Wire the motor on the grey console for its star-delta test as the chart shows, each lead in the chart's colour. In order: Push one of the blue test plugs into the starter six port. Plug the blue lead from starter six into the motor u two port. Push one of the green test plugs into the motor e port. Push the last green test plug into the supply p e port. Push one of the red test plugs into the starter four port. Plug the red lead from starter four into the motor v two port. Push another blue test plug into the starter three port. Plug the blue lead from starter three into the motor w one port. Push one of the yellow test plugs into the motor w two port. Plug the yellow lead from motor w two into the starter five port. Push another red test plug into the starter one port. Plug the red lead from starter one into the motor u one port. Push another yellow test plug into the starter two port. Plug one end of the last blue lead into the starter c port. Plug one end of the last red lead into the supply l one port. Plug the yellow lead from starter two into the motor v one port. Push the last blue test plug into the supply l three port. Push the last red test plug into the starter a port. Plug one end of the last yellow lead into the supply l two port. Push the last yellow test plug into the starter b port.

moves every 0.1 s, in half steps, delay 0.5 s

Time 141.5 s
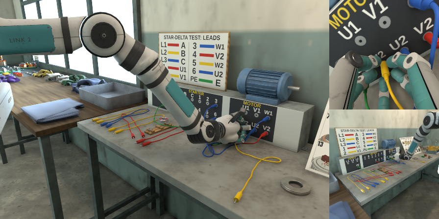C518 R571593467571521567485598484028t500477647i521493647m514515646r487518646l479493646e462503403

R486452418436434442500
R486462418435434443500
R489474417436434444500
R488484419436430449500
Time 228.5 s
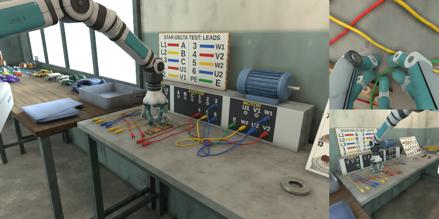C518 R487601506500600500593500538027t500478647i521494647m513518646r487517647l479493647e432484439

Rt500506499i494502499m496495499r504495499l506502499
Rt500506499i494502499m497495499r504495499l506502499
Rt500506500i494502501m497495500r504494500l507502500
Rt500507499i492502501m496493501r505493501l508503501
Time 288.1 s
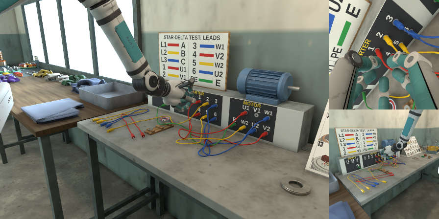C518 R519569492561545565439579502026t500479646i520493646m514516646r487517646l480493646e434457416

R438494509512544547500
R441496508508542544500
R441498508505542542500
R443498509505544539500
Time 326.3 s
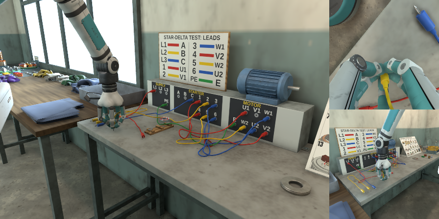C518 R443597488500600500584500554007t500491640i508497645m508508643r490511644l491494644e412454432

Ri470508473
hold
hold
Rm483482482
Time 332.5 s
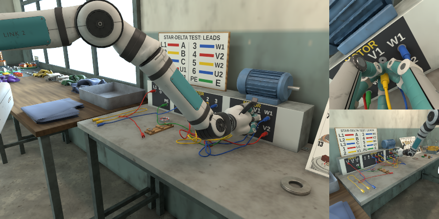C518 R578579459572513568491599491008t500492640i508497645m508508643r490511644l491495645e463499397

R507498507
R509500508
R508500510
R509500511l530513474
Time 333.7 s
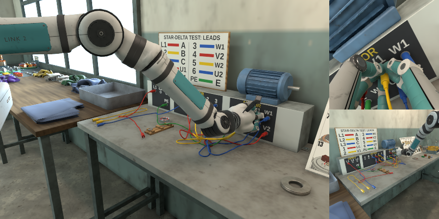C518 R582579462572513568491599491007t500492640i508497645m508508643r490511643l491495645e463505398

R496500499t500511493i473509477m484481482r517480482l527512478
R494500498t500502499i487504489m491491492r510489491l513507489
Rt500492504i505499499m500504501r501501500l496501499
R495500497t500488506i511497502m504508504r498506503l490499502
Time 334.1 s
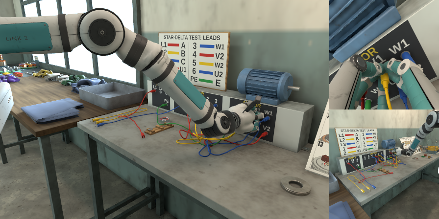C518 R582579462572512568491599491007t500491640i508497645m508508643r490511643l491495645e463504398

R490498493i511497502m504509503r497507503l489499502
R488496489502500501500m504508503l492499502
R487496487501498503500i503499501m503506502r499502501l497499501
R486498488m501501500
Rm500499500
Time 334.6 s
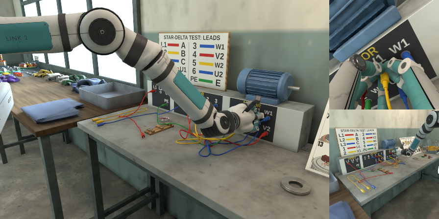C518 R582579462572513568491599491010t500490641i510496645m509509644r490511644l489494645e463503398

R497496498
Rm499499500
hold
hold
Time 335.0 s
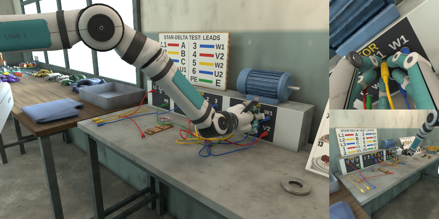C518 R580579461571513569490599491027t500479647i520494647m513518647r487517647l479494647e463501398

hold
hold
R499498497
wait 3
Rt500504500i496501500m498496500r502497500l504502500
Rt500505500i494502500m497495500r503496500l505502500
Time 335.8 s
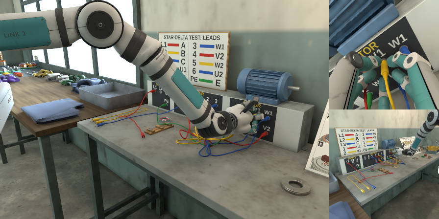C518 R579579460571514569490599491026t500479647i520494647m512518647r488517647l479493647e463500397

R500498500t500505500m497495500r503495500l506502500
Rt500506499i494502499m496495499r503495499l506502499
R499498502t500505499i494502499m496495499r504495499l506502499
Rt500505500i494502500m497495500r504495500l506502500
R502496501t500504501i497501500m500499500r500500499
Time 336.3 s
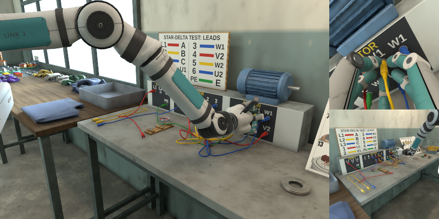C518 R579579460571514569490599491023t500481647i518494647m511516647r488516647l481494647e463500397

R504496505t500515491i478507485m486481485r514481485l521507485
R507496507t500530477i460513462m475465462r525465463l540513462
R509498508t500538463i452515441m470458441r530458443l548515441
R509498511t500537465l546515443
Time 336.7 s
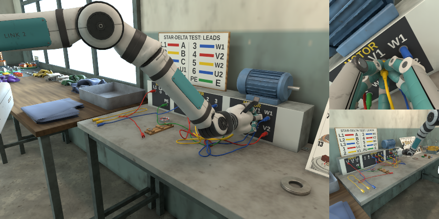C518 R579579460571514569490599491011t500487646i512496647m508511647r492511647l487496647e463500397

R511498512i453514443
R511498512
R513498513
R516498516
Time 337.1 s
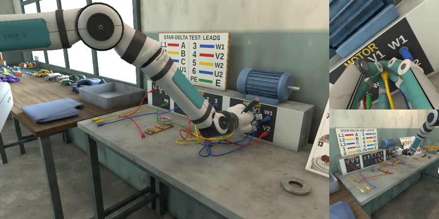C518 R580579461571514569490599491007t500491646i510498646m507510647r493510646l490497646e463501397

R518498520
R521498522
R525498524
R503504502500500500500
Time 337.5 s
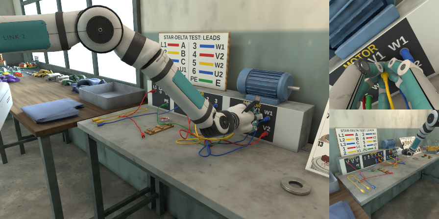C518 R581579461571514569490599491006t500491645i510498646m507509646r493510646l490497646e463503398

hold
hold
hold
hold
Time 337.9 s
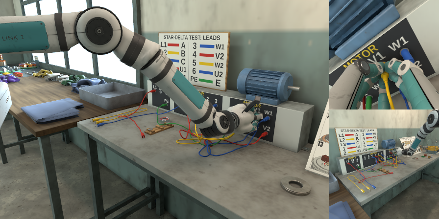C518 R581579461571514569490599491006t500492645i510498646m507509646r492510646l490497646e463503398

hold
R501502503l546514444
R497502498t500530473i458512454m473464453r527464454l541513455
Rt500512490i479506482m485481481r515481481l521506482
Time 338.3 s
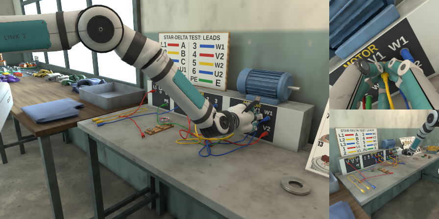C518 R581579461571513569490599491006t500492645i510498646m508509647r492510646l490497646e464502398

R493502495t500492500i504497498m501503497r499502498l496498498
R481498482t500487501i512495500m506509500r494509500l488496500
R462490464499500502500t500486502i513496501m506511501r494510501l487497501
R438468453495496504500t500491502i511497502
R418452456491490506500t500498501i504499501m502503501r498503501l496499501
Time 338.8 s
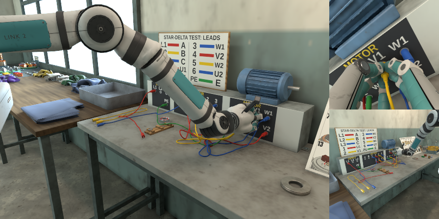C518 R581579461571513569490599491006t500491645i510498646m508509647r492510646l490497646e463502398

R398450483484480506500t500501500i500500501l500500501
R382456516475468505500
R379462538471458500500
R379466546469450496500l501500500
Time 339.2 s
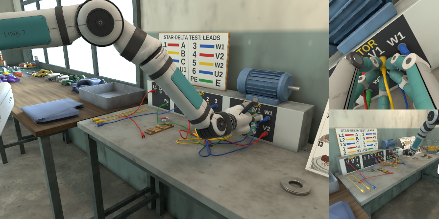C518 R577579458571514569489599491024t500479646i518494645m512515646r488516646l482494645e463497396

R380474548465444491500
R378480550463440487500
R376486551460434480500
R377490552458428476500
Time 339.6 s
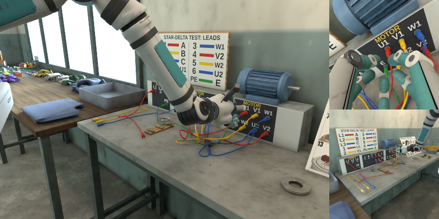C518 R555570454560526576488597477030t500477647i522493647m514519647r486519646l478493647e456473392

R377492552458422473500
R377494552457418468500
R376494553457416463500
R376494553458414462500
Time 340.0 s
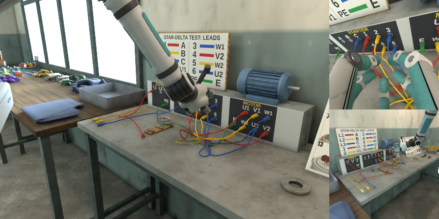C518 R528565465531543585509587452030t500477647i522493647m514519647r486519647l478493647e446459394

R376496553461412461500
R375502555463412458500
R376512553467414460500
R377524552470416462500
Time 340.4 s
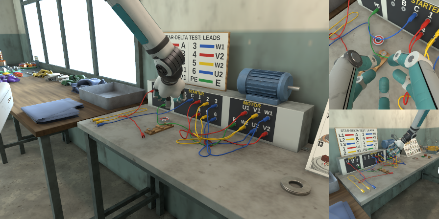C518 R500564476496567574556563446030t500477647i522493647m514519647r486519647l478493647e436450400

R381538550472418466500
R385548547474424470500
R390554544478432475500
R399554538482442480500
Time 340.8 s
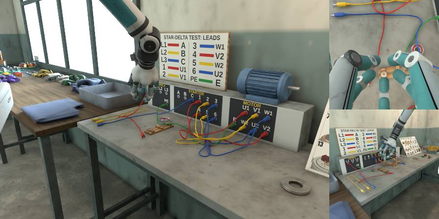C518 R473565488482589542595528483030t500477647i522493647m514519647r486519647l478493647e423445411

R422542529487456487500
R445528520493472493500
R470512509498486496500
R490502500
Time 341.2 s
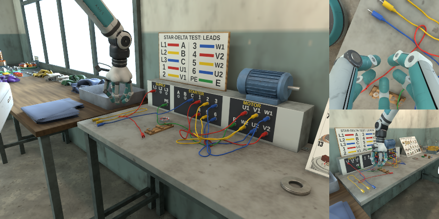C518 R447573498490599512592504540030t500477647i522493647m514519647r486519646l478493647e410446424

R499498497502500501500
hold
hold
R493518493500502500500
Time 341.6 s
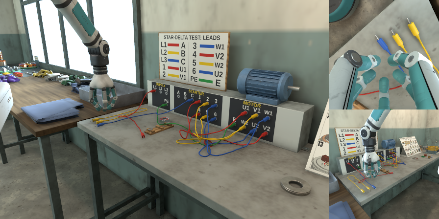C518 R429583505499600499573501568030t500477647i522493647m514519647r486519646l478493647e402452435

R486538488500504500500
R485550487
R486552488502502501500
R491544492
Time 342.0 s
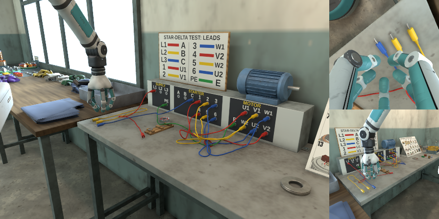C518 R428584506500600500571500570030t500477647i522493647m514519647r486519646l478493647e402452435

R496532495501502498500
R499524497
R498520496
R499510497
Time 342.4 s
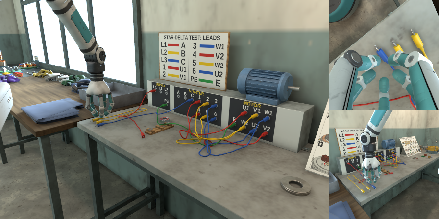C518 R426591504500600499573501569030t500477647i522493647m514519647r486519646l478493647e402455438

hold
hold
R499494497t500502500i497501500m498498500r501498500l503501500
R499486497t500504500i494502500m497496500r503496500l505502500
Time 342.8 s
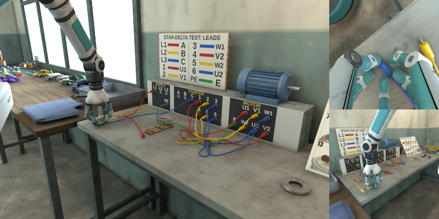C518 R425600503500600500574500568030t500477647i522493647m514519647r486519646l478493647e403459441

R499484497t500505500m497496500l505502500
R499484497t500505500i494502499m498498500r502498500l505502500
Rt500499500i494502500m500500499r500500499l506502500
R498494499i495502499
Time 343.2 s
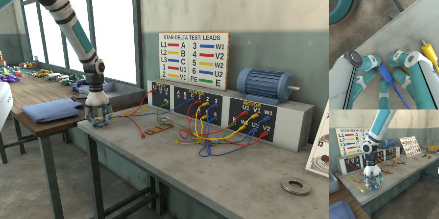C518 R425601503500600500574500568030t500477646i522493647m514519647r486519647l478493647e403460442

Ri495502499l506502499
Ri496501500l506502500
Rt500503499i496501498m497497499r503497499l504501498
Rl504501497
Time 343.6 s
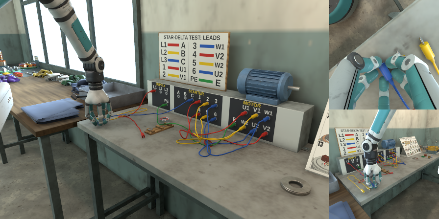C518 R425598503500600500574500568024t500481647i516495647m512516647r488516647l483495647e402458440

Rt500503499
hold
Rt500502499i495502497m497497498r503497498l505501497
R506496502t500506497i489503494m493492495r506492495l511503494
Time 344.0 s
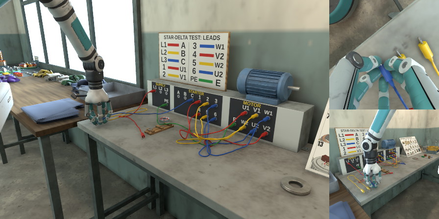C518 R425598503500600500574500568026t500479647i513496647m513516646r487517646l488496648e402458440

R512496508t500511494i483505488m490487490r510487490l518505488
R512496511t500511494i481506487m489486490r511487490l520506487
R510496510r510489491l518506488
R507496505r510490492
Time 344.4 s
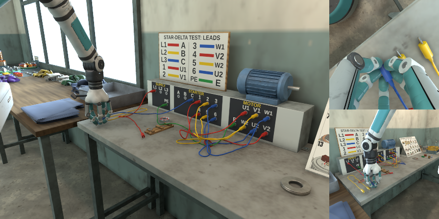C518 R425598503500600500574500568022t500482646i512496647m512515646r488516646l488496647e402458440

hold
hold
hold
Rt500511492i475508480m485483484r515483485l526508479
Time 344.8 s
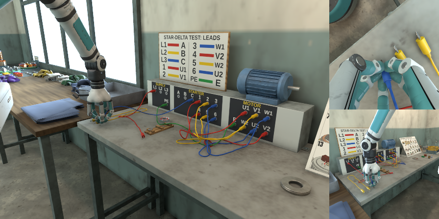C518 R427598505500600500574500568012t500489643i510497645m510511644r489511644l490497646e403459441

R499494497t500515489i469510474m482478478r518478479l531510473
R501478498t500515489i469510473
R503460502r518480480l531511473
R505452503m482479480
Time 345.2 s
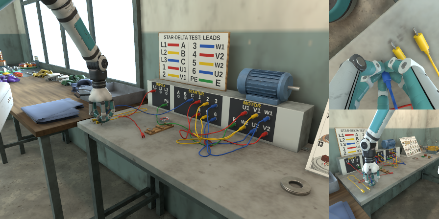C518 R428597506500600500574500568011t500489643i510497645m510511644r489511644l490497646e404459441

R503456502r519480480
R503472499l531510473
hold
hold
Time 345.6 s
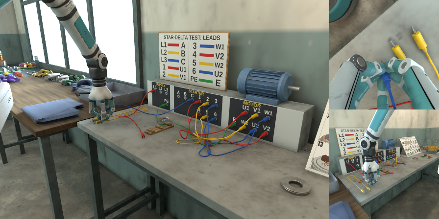C518 R428594506500600500574500568009t500491641i510497645m510510643r490509643l490497645e403458440

hold
hold
hold
R498498496
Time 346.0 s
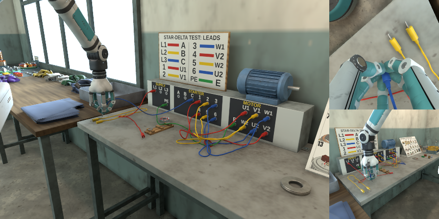C518 R429587507500600500574500568009t500491641i510497645m510510643r490509643l490497645e402455437

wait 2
R499498497
hold
R501494498500498500500
R508474503502490494500
R518452510502478487500
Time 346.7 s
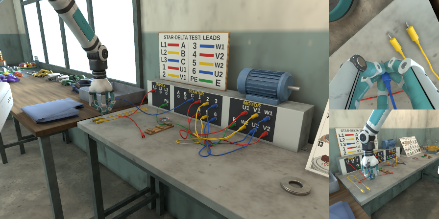C518 R429587507500600500574500568009t500491641i510497645m510510643r490509643l490497645e402455437

R526438515498456472500
R532436520495436458500
R536444522491424453500
R540456523485422451500
R545468526479422449500t500514490i469509473m482480480r520481480
R547480527475422449500
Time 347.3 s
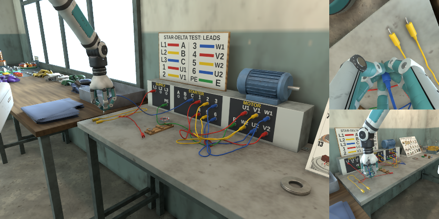C518 R431583508504600501568496574009t500491641i510497645m510510643r490509643l490497645e401452435

R546490524471424451500
R546498524468426451500
R547506523465426452500
R547510523463426451500
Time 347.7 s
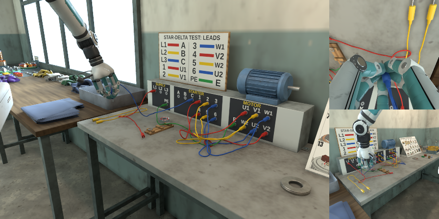C518 R440571513536593505517488598009t500491641i510497645m510510643r490509643l490496645e396448433

R549512524462426452500
R549514524460428453500
R554516525460428453500
R558518528461428451500
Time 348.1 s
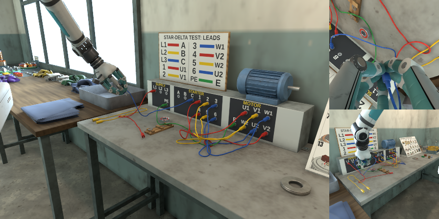C518 R451568520562577515461514591008t500491641i510497645m510510643r490510643l490497645e394451436

R566520531460430448500
R572522537462432450500
R577526543466438450500
R581528548474448456500
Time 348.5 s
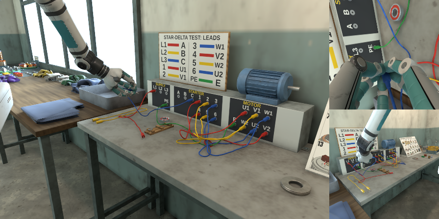C518 R462570526573560533433555549008t500492641i510497645m510510643r490510643l491496645e398456440

R568524542485468473500
R548516528l530512473
R524506514
hold
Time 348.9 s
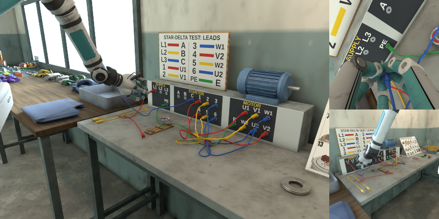C518 R477574535569546555448585494008t500492641i510497645m510510643r490510643l491496645e408464442

hold
hold
hold
R504498501
